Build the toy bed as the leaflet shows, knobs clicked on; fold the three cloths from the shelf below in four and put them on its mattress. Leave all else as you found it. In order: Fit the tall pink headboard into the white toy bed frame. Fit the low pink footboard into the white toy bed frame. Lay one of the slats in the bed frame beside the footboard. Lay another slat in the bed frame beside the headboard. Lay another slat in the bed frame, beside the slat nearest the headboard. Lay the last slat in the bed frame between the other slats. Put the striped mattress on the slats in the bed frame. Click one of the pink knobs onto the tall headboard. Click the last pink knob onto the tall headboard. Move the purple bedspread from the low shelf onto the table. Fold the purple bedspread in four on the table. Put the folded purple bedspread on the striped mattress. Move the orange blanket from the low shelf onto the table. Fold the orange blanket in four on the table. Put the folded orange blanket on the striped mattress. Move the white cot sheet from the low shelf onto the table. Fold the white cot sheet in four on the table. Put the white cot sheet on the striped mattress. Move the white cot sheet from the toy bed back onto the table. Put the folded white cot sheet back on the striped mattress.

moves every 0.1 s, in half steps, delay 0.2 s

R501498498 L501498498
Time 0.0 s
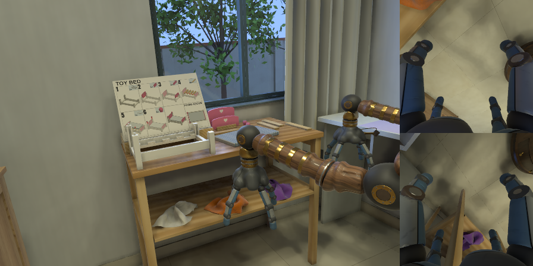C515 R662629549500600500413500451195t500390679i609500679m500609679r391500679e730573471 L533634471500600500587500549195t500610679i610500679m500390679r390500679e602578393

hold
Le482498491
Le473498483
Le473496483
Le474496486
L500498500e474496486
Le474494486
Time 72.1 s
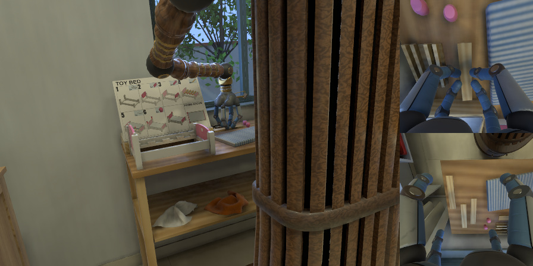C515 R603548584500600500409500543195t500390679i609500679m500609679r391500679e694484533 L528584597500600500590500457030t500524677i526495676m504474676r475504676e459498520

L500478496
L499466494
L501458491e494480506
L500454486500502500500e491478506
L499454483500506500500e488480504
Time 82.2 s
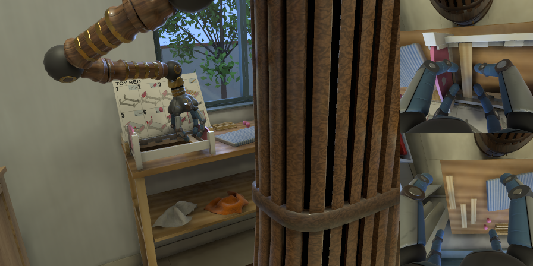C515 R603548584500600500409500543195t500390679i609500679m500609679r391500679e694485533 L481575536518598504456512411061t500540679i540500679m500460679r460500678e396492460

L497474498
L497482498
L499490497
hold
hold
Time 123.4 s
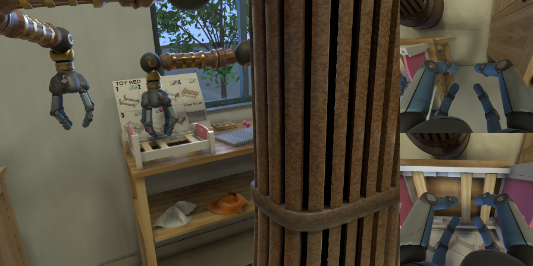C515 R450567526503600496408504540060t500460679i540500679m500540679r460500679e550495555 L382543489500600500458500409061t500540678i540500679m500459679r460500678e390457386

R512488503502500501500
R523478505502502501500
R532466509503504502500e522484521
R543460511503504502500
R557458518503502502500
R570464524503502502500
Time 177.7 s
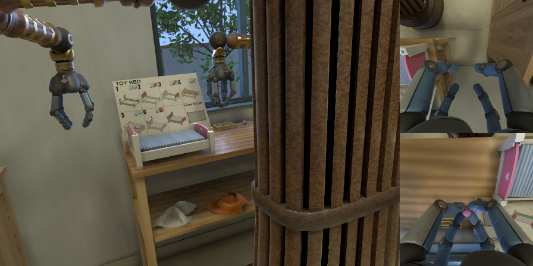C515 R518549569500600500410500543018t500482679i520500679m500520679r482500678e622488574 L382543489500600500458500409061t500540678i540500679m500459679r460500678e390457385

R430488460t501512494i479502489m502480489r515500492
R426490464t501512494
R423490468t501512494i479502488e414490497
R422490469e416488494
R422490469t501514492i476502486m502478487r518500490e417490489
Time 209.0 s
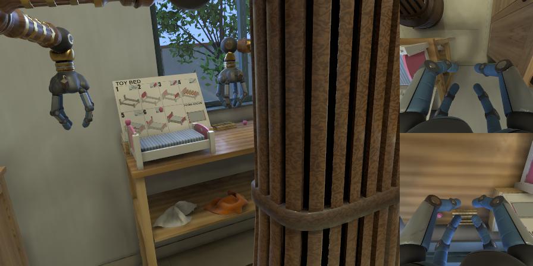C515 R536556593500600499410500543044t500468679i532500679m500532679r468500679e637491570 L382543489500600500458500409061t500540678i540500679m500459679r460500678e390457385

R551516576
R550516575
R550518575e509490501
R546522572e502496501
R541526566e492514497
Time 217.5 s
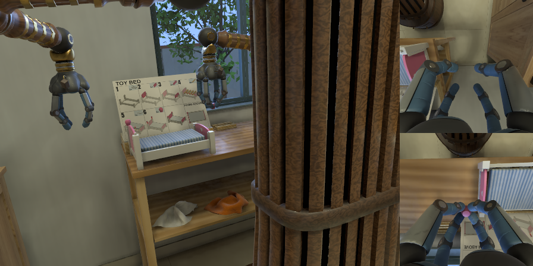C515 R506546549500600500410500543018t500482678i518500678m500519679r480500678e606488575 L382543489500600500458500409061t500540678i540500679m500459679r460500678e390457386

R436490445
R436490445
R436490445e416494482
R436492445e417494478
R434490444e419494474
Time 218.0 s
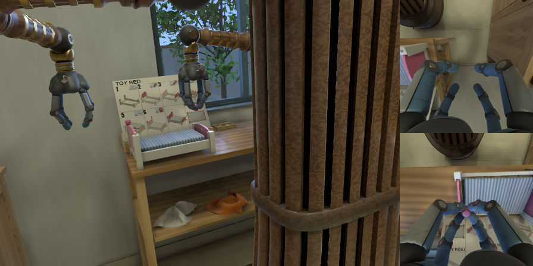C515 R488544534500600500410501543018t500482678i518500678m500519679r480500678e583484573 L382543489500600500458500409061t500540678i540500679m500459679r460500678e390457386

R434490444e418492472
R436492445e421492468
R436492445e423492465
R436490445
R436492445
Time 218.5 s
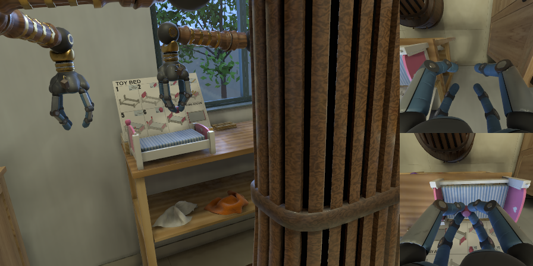C515 R470542520501600500410501543018t500482678i518500678m500519679r480500678e561482566 L382543489500600500458500409061t500540678i540500679m500459679r460500678e390458386

R435494446i475499485m501474484r524501485
R434496448e429488452
R432496450e430482450
R433498452
R441500458
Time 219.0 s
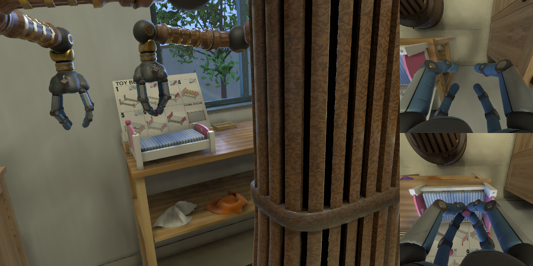C515 R451540505501600500410501543018t500482678i518500678m500519679r480500678e540479554 L382543489500600500458500409061t500540678i540500679m500459679r460500678e390457386

R452500464
R464500475
R477498483
R491498492
hold
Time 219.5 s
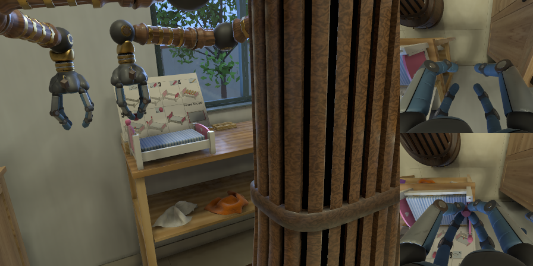C515 R434541494501600500410501543018t500482678i518500678m501519679r480500678e526477542 L382543489500600500458500409061t500540678i540500679m500459679r460500678e390457386

hold
R504504498
R502512497
R502520497e496502495
R505526496e498504496
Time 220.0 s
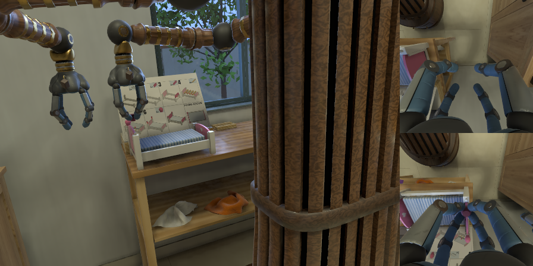C515 R432541493500600500410500543018t500482678i518500678m501519679r480500678e525477541 L382543489500600500458500409061t500540678i540500679m500459679r460500678e390457386

R507528497e499512494
R505526496e498518492
R504520498
R504516498
hold
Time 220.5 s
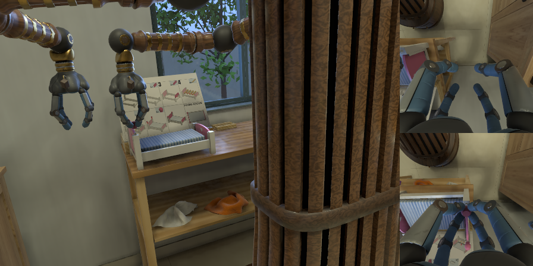C515 R432548492500600500410500543018t500482678i518500678m501519679r480500678e526480540 L382543489500600500458500409061t500540678i540500679m500459679r460500678e390457386

hold
R503498499
hold
Rt501517490i475500484r524499485
R503500499
hold
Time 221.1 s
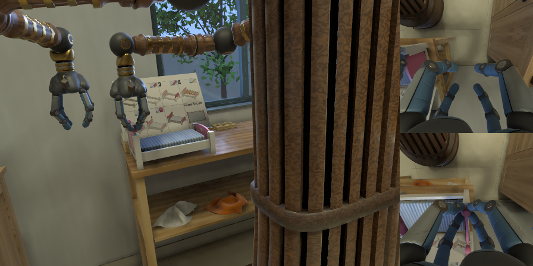C515 R433551492500600500410500543018t500482678i518500678m501519679r480500678e526481540 L382543489500600500458500409061t500540678i540500679m500459679r460500678e390457386

R504502498
R504502498
R503502499
R503502499
R503504499
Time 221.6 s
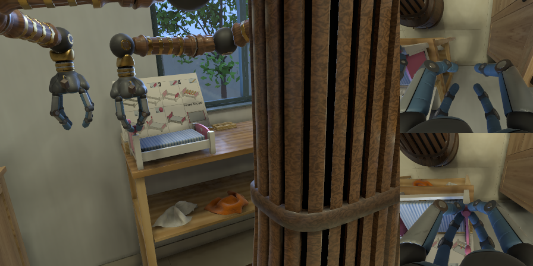C515 R433552492500600500410500543018t500482678i518500678m501519679r480500678e526482540 L382543489500600500458500409061t500540678i540500679m500459679r460500678e390457386

hold
R503504499
R504506498
hold
R504502498
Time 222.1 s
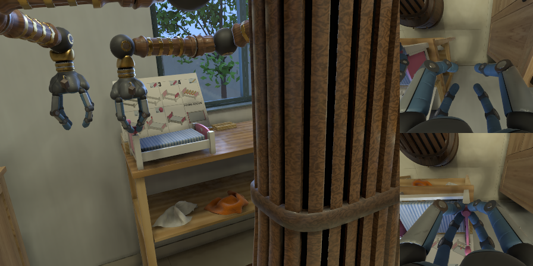C515 R433553492500600500410500543018t500482678i518500678m501519679r480500678e526482540 L382543489500600500458500409061t500540678i540500679m500459679r460500678e390457386

R504502498
R504504498
hold
R504502498
R504504498
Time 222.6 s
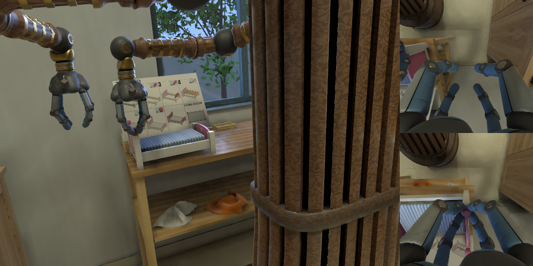C515 R433554492500600500410500543018t500482678i518500678m500519679r480500678e526483540 L382543489500600500458500409061t500540678i540500679m500459679r460500678e390457386

R503498499
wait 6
R504504498
R504508498
R504512498
R504516498
R504516498
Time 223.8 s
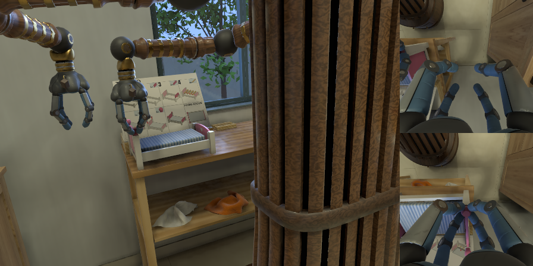C515 R433554492500600500410500543018t500482678i518500678m500519678r480500678e526483539 L382543489500600500458500409061t500540678i540500679m500459679r460500678e390457386

R504516498
R504518498
hold
R504518498
hold
R504520498
hold
hold
R504518498
hold
R504520498
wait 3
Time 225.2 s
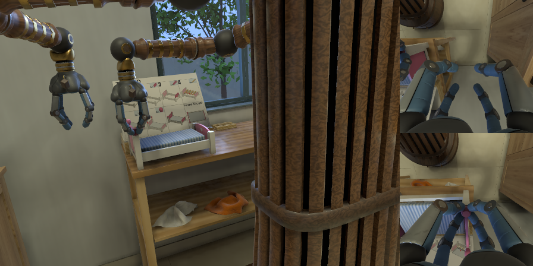C515 R432555492499600500410500543017t500482678i517500678m500519678r480500678e526484539 L383543489500600500458500409061t500540678i540500679m500459679r460500678e390458386

R504514498
R504510498
R504506498
R504500498
R504496498
R504494498
R504492498
hold
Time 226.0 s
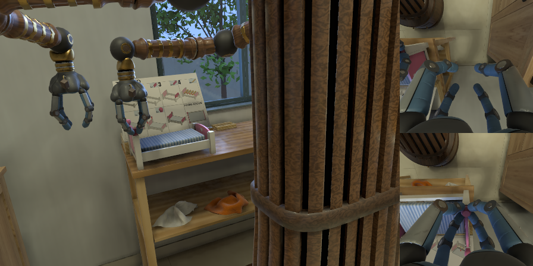C515 R432554492500600500410500543018t500482678i517500678m500519678r480500678e526484539 L382543489500600500458500409061t500540678i540500679m500459679r460500678e390458386

hold
hold
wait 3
R503498499t500509495i487500493m500486493r513500493
R503502499t500499500i499500500m500499500r501500500
Ri501500500m500501500r499500500
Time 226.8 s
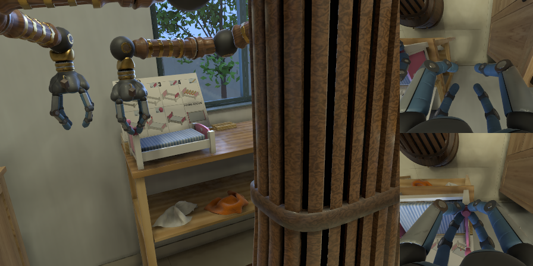C515 R433554492500600500410500543018t500482678i518500678m500519678r480500678e526484539 L382543489500600500458500409061t500540678i540500679m500459679r460500678e390457386

Rt500499500i501500500m500501500r499500500
Rt500499499i501500499m500502499r498500499
Rt500498499i502500499m500502499r498500499
Rt500491500i510500500m500509500r491500500
Rt500486501i517500500m500514500r486500501
R504498498t500485500i517500500m500516500r484500501
Rt500490500r490501500
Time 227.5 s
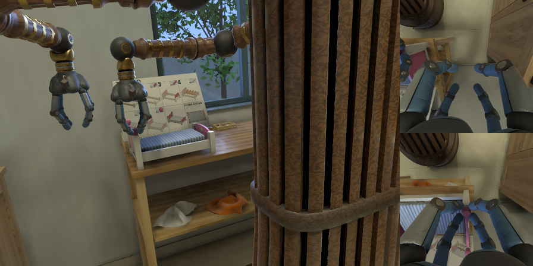C515 R432554492500600500410500543025t500478678i521500678m500523678r477499678e526484539 L382543489500600500458500409061t500540678i540500679m500459679r460500678e390457386

Ri505500501r495501500
hold
R503494499
R503488499
R501478498
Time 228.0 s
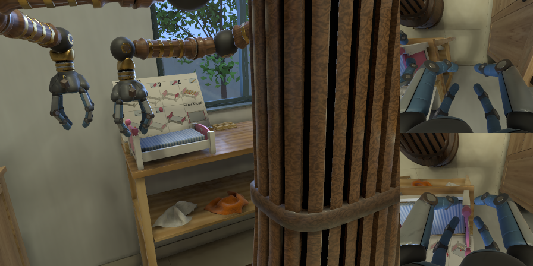C515 R433554492500600500410500543060t500460679i540500679m500540678r460500678e526484539 L382543489500600500458500409061t500540678i540500679m500459679r460500678e390457386

R501470498
R504464498
R504462498e493478500
R503466499e491476499
R503474499
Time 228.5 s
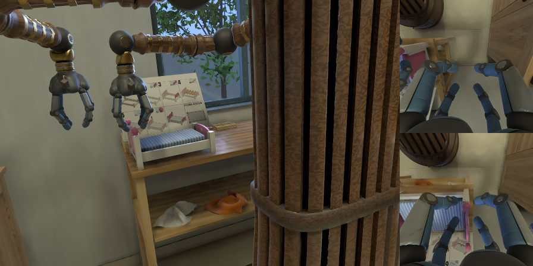C515 R433548492500600500410500543060t500460679i540500679m500540678r460500678e526482540 L382543489500600500458500409061t500540678i540500679m500459679r460500678e390457386

R503484499
hold
hold
hold
B496499500
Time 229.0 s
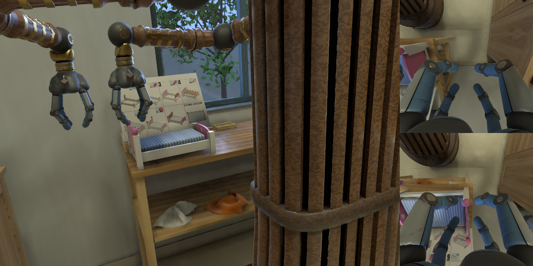C515 R433543492500600500410500543060t500460679i540500679m500540678r460500678e525478541 L382543489500600500458500409061t500540678i540500679m500459679r460500678e390457386

B484497500
B469495500
B457493499
B451492499
B452492500
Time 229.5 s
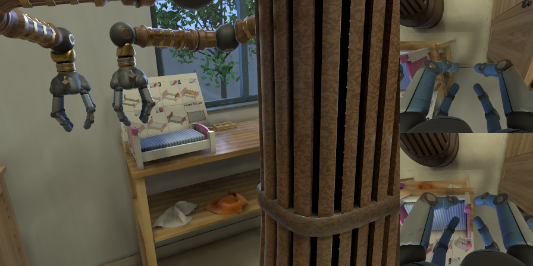C515 R436543487500600499410501543060t500460679i540500679m500540678r460500678e529478535 L385543484500600499458500409061t500540678i540500679m500459679r460500678e393457379

B460493500
B474496499
hold
hold
hold
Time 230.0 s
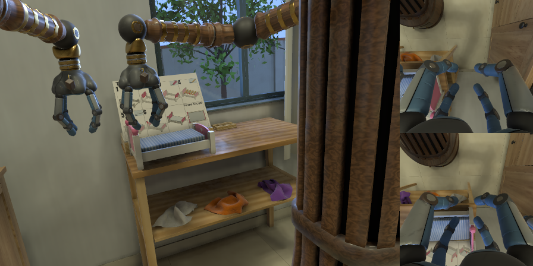C515 R449542465500600500410500543060t500460679i540500679m500540678r460500678e541478515 L399542463500600501457500410061t500540678i540500679m500459679r460500678e405458361

hold
hold
hold
hold
hold
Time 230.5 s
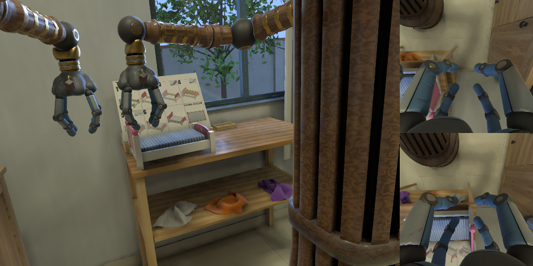C515 R448543467500600500410500543060t500460679i540500679m500540678r460500678e541478515 L398543464500600500457500410061t500540678i540500679m500459679r460500678e405457361

hold
hold
R516498505
R530498509
R543500518
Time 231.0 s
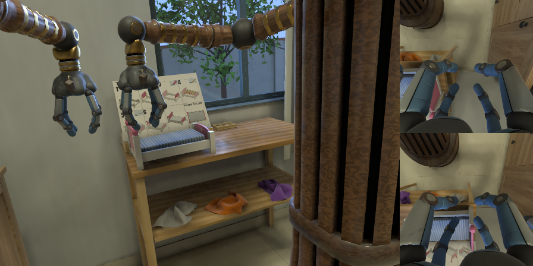C515 R448543467500600500410500543060t500460679i540500679m500540678r460500678e541478515 L398543464500600500457500410061t500540678i540500679m500459679r460500678e405457361

R554502527
R568504534e552510545
R580504539e561512549
R583502541e567514548
R586502541e568510546
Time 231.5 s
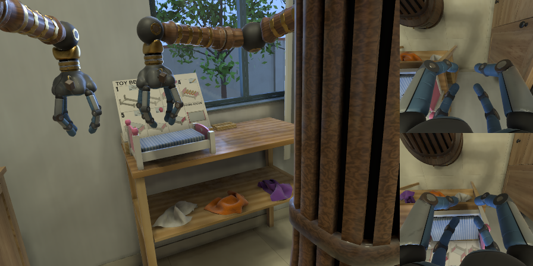C515 R463544474499600500410499543060t500460679i540500679m500540678r460500678e552481525 L398543464500600500457500410061t500540678i540500679m500459679r460500678e405457361

R586502541
R583504541
R583504541
R586504541e577508532
R586502541e579502532
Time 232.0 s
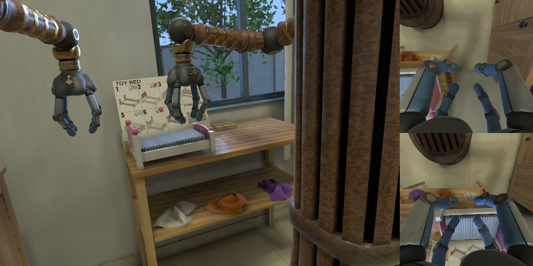C515 R485545486499600500410499543060t500460679i540500679m500540678r460500678e573485538 L398543464500600500457500410061t500540678i540500679m500459679r460500678e405458361

R585502542e581506526
R583506541e583506522
R584508539
R585510538501498498500
R584514535501494498500
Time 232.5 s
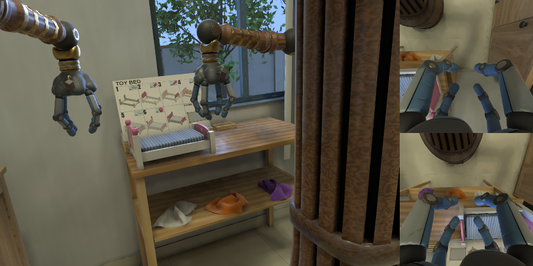C515 R508546497499600500410499543060t500460679i540500679m500540678r460500678e597488546 L398543464500600500457500410061t500540678i540500679m500459679r460500678e405457360

R584520532499494497500e588504507
R584524532499492497500e590502503
R585524531501492498500e591502499
R584526528501492498500e594504494
R583528529501492498500e595500489
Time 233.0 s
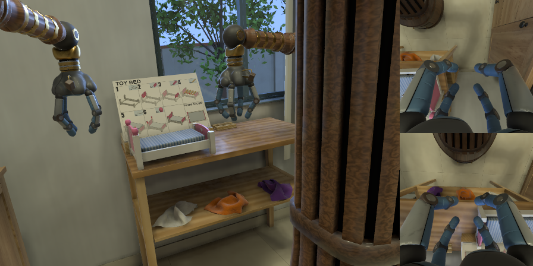C515 R531552507499600500407499537060t500460679i540500679m500540678r460500678e624490548 L398543464500600500457500410061t500540678i540500679m500459679r460500678e405458360

R584528528498490499500e596500483
R584528528498490499500e594496479
R581530526501492498500e592494478
R578536519501492498500e581496473
R572542510500490500500e576500470
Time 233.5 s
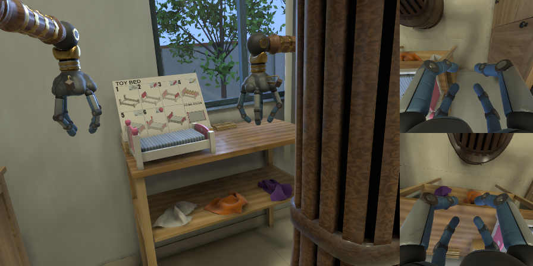C515 R554560515499600500404499529060t500460679i540500679m500540678r460500678e652490544 L398543464500600500457500410061t500540678i540500679m500459679r460500678e405458360

R567550503500488500500
R563558495501486498500
R556564486501484498500
R549570479500482500500
R545574479500482500500
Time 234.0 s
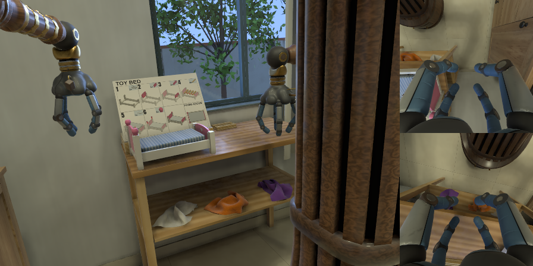C515 R572574516500600500402500518060t500460679i540500679m500540678r460500678e672491536 L398543464500600500457500410061t500540678i540500679m500459679r460500678e405458360

R538578482500482500500
R529582488504480500500e509514489
R524584492509476501500
R518584497509474501500
R512586503508474503500
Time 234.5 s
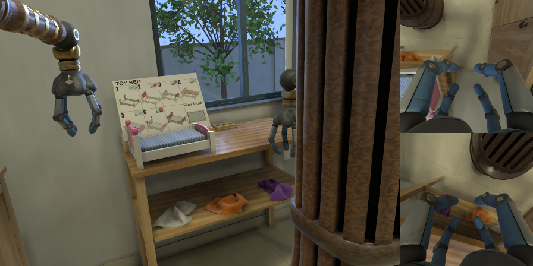C515 R582596512499600502400500499060t500460679i540500679m500540678r460500678e680495529 L398543464500600500457500410061t500540678i540500679m500459679r460500678e405458361

R510586511510476504500
R508582517512478503500
R507578526518482505500
R508576536525488506500
R505574544528492508500
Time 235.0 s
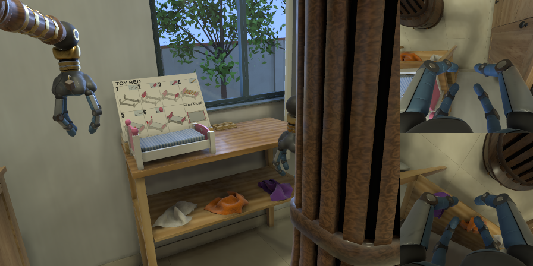C515 R584618514497599510403499477060t500460679i540500679m500540678r460500678e677501528 L398543464500600500457500410061t500540678i540500679m500459679r460500678e405458361

R505570548527494510500
R505560544525494509500
R505550537522496507500e510544459
R503536528516498505500e516544453
R503524521511498505500e516536456
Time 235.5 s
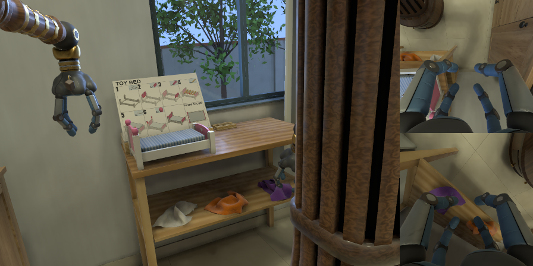C515 R585639527488594533406500467060t500460679i540500679m500540678r460500678e677512521 L398543464500600500457500410061t500540678i540500679m500459679r460500678e405458361

R502510511e510520473
R502502504
hold
hold
Ri501500500m500500501r499500501
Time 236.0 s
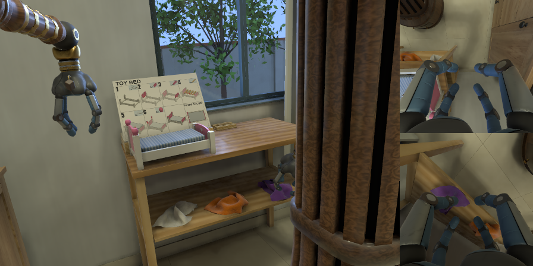C515 R585644531486591539406500466060t500460679i540500679m500540678r460500678e680519513 L398543464500600500457500410061t500540678i540500679m500459679r460500678e405458361

Rt500490504i515500504m500510504r484500505
R501500498t500469506i548500505m500532506r448500505
Rt500446503i579500494m500553502r418500491
Rt500445497i583500477m500553497r420500477
Rt500464494i556500475m500538494r455500482
Ri527500483r481500489
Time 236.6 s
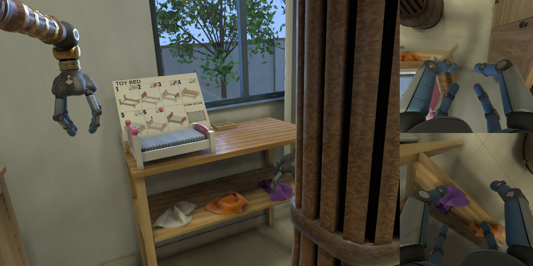C515 R585644532486591539406500466146t500415685i604500682m500582685r394500680e680520512 L398543464500600500457500410061t500540678i540500679m500459679r460500678e405458361

Rt500495498i511500491r488500490
hold
Ri503500497
Rt500507500m500498500
R501500503t500512500i502500498m500492500
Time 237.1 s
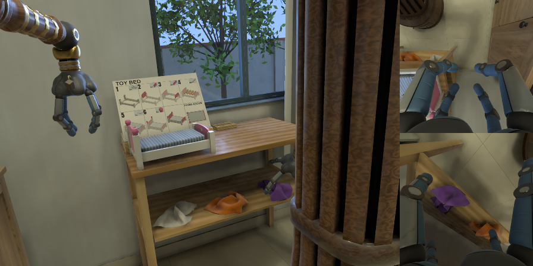C515 R585644532486591539406500466195t500390679i644500660m500609679r356500659e680520512 L398543464500600500457500410061t500540678i540500679m500459679r460500678e405458361

R498500506t500512500m500489500r499500500
R496502507t500509499m500490499
R495504508t500506500i503500497m500490500
R494506513t500504500m500489500
R492506516t500505500m500488500
